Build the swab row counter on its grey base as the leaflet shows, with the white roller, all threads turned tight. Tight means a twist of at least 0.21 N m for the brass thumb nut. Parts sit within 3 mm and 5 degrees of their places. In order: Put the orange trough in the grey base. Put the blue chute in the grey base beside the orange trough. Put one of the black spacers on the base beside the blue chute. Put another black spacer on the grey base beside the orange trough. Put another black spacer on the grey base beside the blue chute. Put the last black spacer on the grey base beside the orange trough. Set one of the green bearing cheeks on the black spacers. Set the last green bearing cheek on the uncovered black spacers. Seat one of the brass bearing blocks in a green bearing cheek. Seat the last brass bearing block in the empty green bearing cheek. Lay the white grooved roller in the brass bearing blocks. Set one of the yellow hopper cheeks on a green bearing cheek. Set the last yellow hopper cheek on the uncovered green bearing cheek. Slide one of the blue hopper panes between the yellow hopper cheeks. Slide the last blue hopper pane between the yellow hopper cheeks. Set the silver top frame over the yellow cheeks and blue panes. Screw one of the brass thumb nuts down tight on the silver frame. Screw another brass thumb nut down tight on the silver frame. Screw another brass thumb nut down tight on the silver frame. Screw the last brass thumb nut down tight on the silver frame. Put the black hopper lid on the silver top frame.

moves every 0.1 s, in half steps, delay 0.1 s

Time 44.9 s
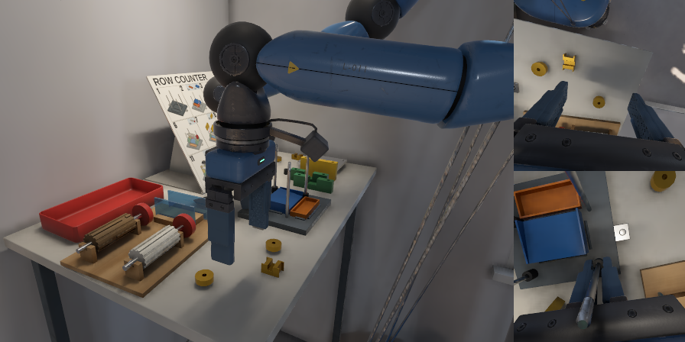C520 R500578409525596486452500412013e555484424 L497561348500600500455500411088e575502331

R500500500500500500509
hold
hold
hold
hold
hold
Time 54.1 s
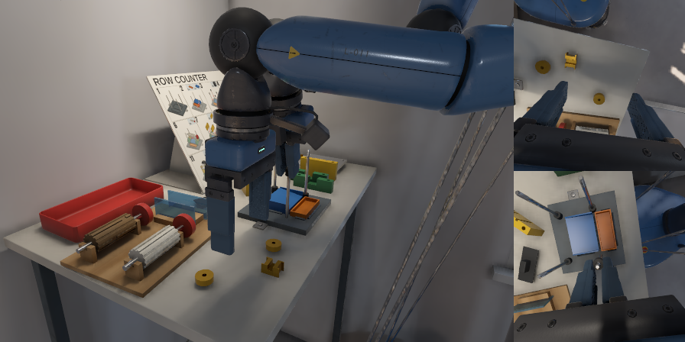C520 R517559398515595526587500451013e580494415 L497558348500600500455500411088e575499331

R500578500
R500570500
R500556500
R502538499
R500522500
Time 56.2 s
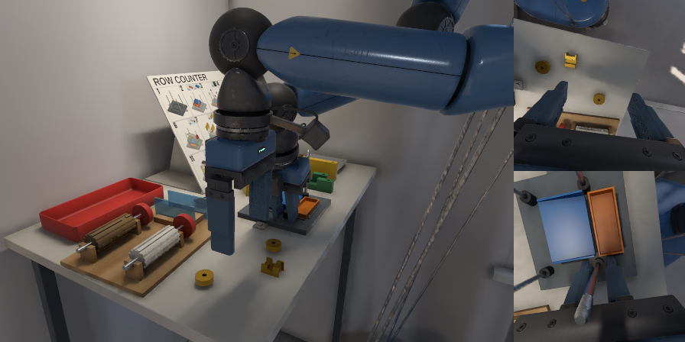C520 R516578398514595526587500451022e576491413 L497558348500600500455500411088e575499331

R501470502
R501446502 L505504504500500500460
R500418500 L516514517500500500460
R504400503500502500500 L529526530500500500460
R505394509500508500500 L542538541500500500460
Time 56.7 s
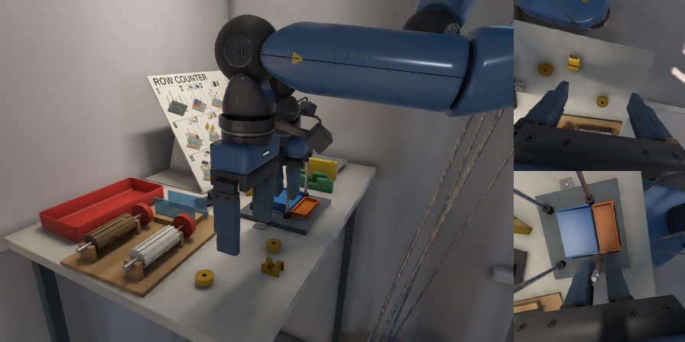C520 R517557399514596525587500450022e581494416 L501562353500600500455500411064e577498329

R510408524498522501500 L547542546500500500467
R520440546493546504500 L537534537
R526472567492564506500 L521522523
R527490574493572508500 L508510511
R527498574492572511500
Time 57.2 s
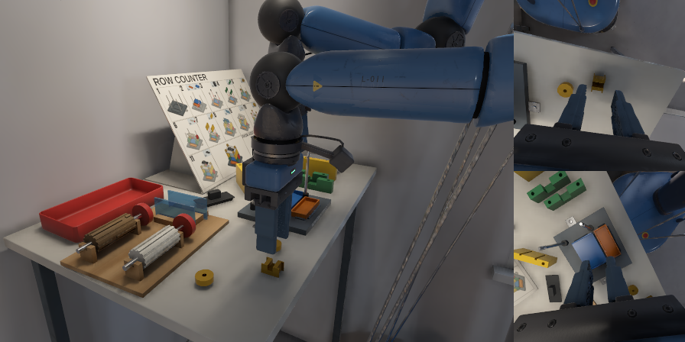C520 R523545414517598510550500414022e589497424 L508569360500600500455500411038e579498325

R526500575495570512500
R525500573497570511500 L502498499
R525500573498570513500
R524500576500570513500
R524502576503570514500
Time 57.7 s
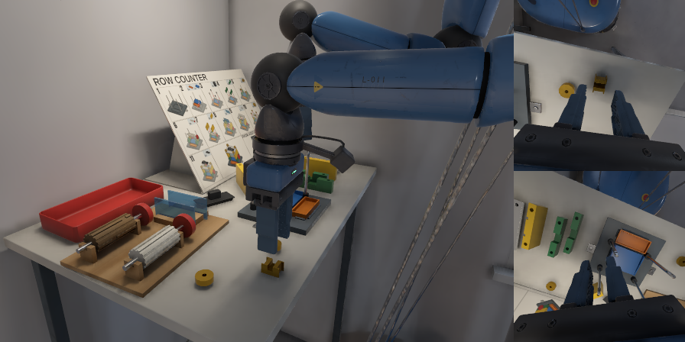C520 R529546435507600499484500401022e603500429 L508569360500600500455500411038e579497325

R522512572504566512500
R518536560505552509500
R512560541505536506500
R505578518504518503500
R502580504
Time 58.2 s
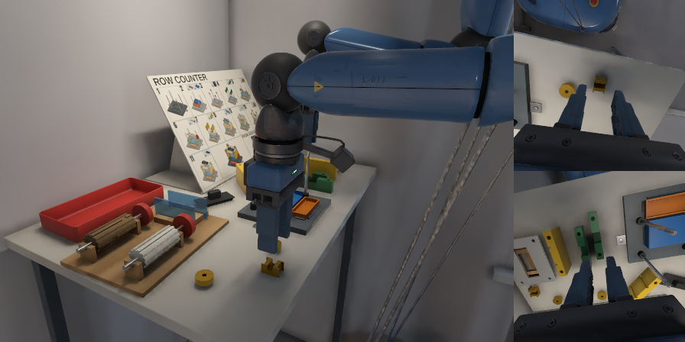C520 R533560446501600500450500413022e611500429 L508569360500600500455500411038e579497325

R500566500
R499544498
R501520497
R502504499
hold
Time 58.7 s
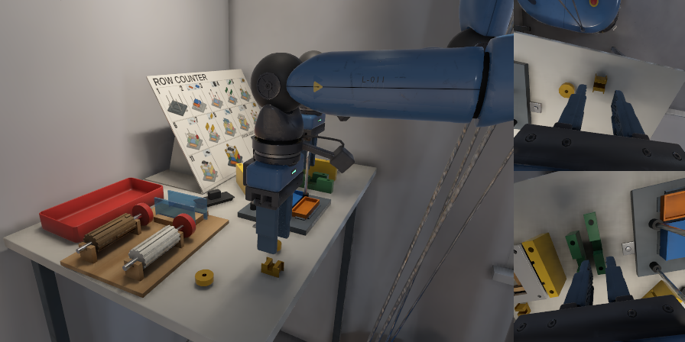C520 R533568446500600500450500413022e610500429 L508569360500600500455500411038e579497325

hold
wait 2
R497500499
L499500498
hold
hold
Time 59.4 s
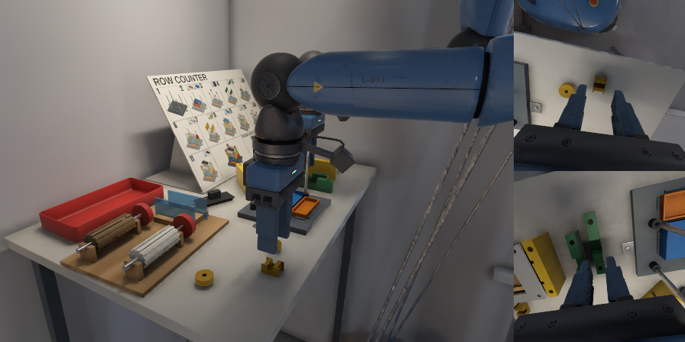C520 R533568446500600500450500413022e610500429 L508569360500600500455500411038e579498325

R501520502
R503538501
R503538501
R500530500
R500516500
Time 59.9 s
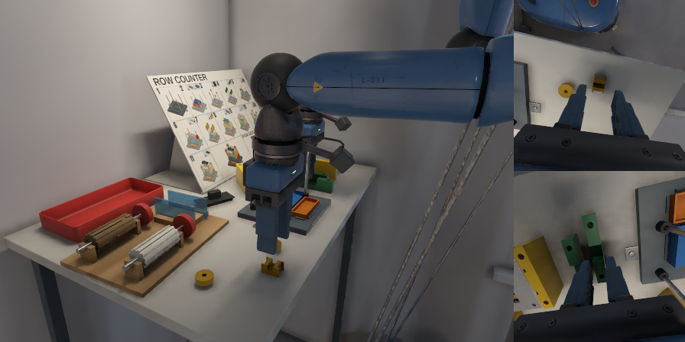C520 R533575446501600500450500413022e609500429 L508569360500600500455500411038e579498325

hold
hold
R500500500500500500485
hold
hold
hold
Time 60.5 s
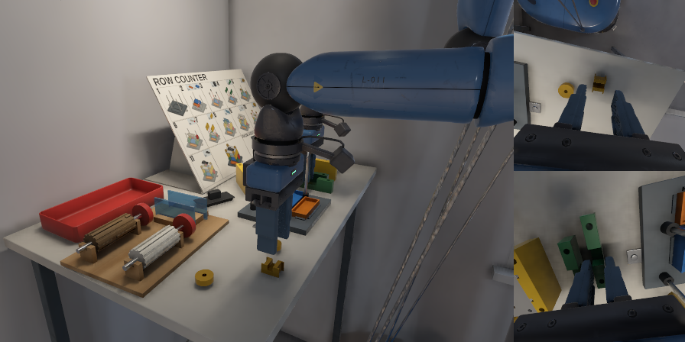C520 R533577446500600500450500413015e609500429 L508569360500600500455500411038e579498325

hold
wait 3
R500480500
R500458500
R495436494
R488420486
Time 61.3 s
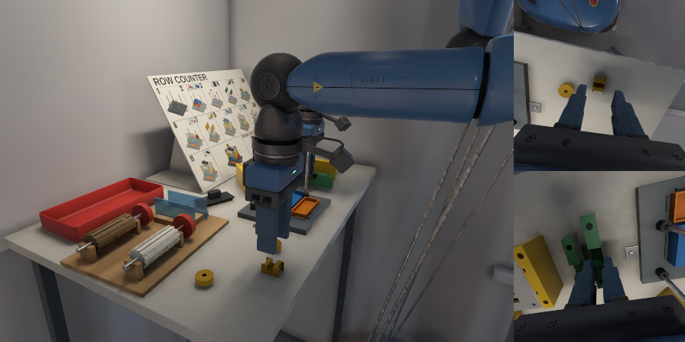C520 R532568446500600500450500413015e610500429 L508569360500600500455500411038e579498325

R477416474
R465420464
R456426455500498500500
R453434450
R456440451
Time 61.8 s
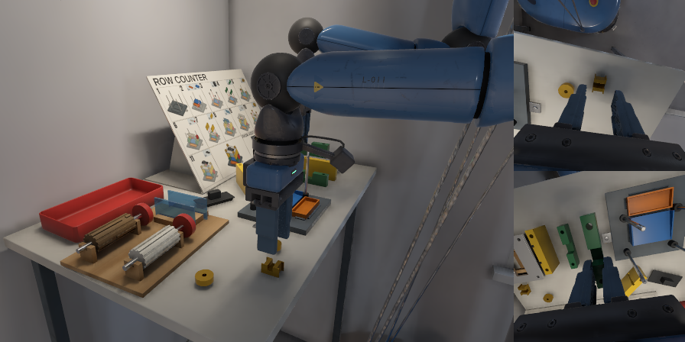C520 R523547435500600501451501413015e602500430 L508569360500600500455500411038e579498325

R459450456
R473482471
R488510486
R496512497498498501500
R500504500
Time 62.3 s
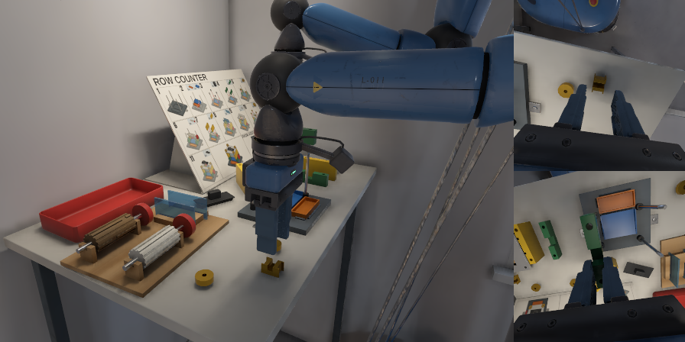C520 R516543429500600500452500412015e595499429 L508569360500600500455500411038e579498325

hold
hold
R500506500
R500514500
R500520500
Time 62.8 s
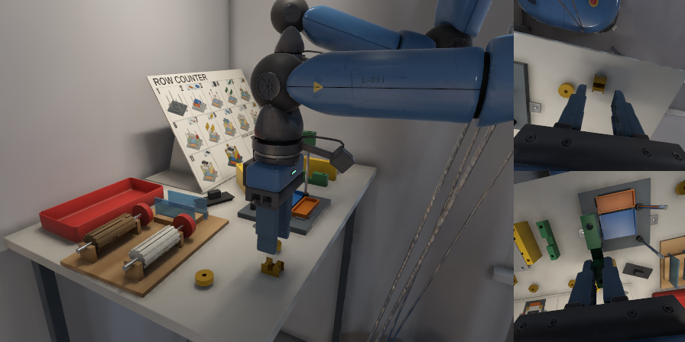C520 R517544429500600500452500412015e595499429 L508569360500600500455500411038e579498325

R500526500
R502544499
R502560499
R500568500
R500570500
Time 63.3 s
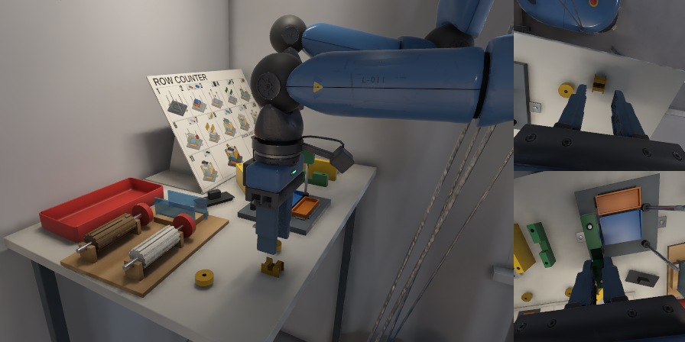C520 R517556429500600500452500412015e596499429 L508569360500600500455500411038e579498325

R500562500
R500548500
R500530500
R501518502
hold
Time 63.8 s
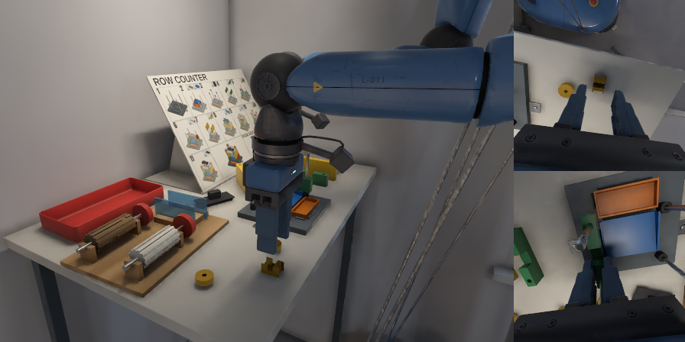C520 R517570429500600500452500412015e596499429 L508569360500600500455500411038e579498325

hold
R502500499
R502500499500500500510
R500500500500500500509
hold
R500500500
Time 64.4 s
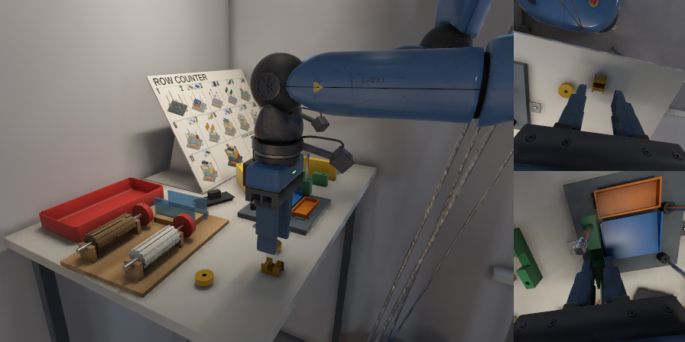C520 R517570429500600500452500412024e596499429 L508569360500600500455500411038e579498325

hold
hold
R500496500
R500480500
R500458500
R500430500
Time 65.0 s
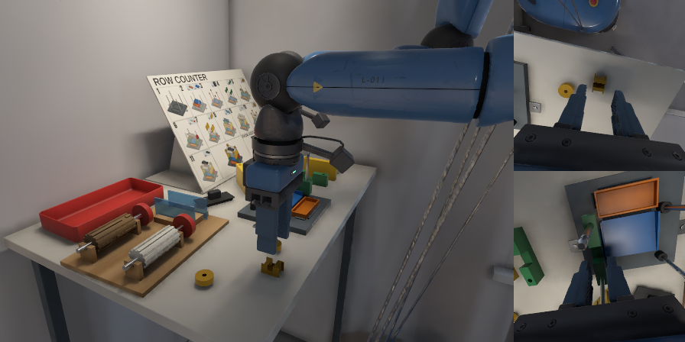C520 R517566429500600500452500412024e596499429 L508569360500600500455500411038e579498325

R501412502500500500512
R506406508
R512416519
R522470543
R534528566
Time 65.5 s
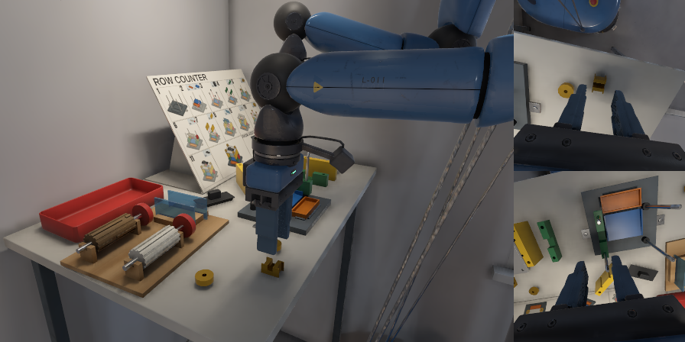C520 R519546434499600500452500412036e599499430 L508569360500600500455500411038e579498325

R538558573499502498500
R536568569
R536570565502502499500
R533564559503502501500
R527550547
